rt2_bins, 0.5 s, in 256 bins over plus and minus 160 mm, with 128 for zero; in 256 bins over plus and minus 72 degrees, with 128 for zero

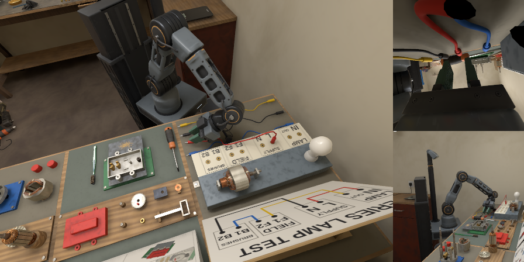R 377 -128 43, -55 -55 -63, 70 -71 1, 28. Base. Camera 677 -396 643, -42 40 -82, 76 65 -8

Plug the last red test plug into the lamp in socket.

0 127 126 124 128 128 128 180 128 128 128
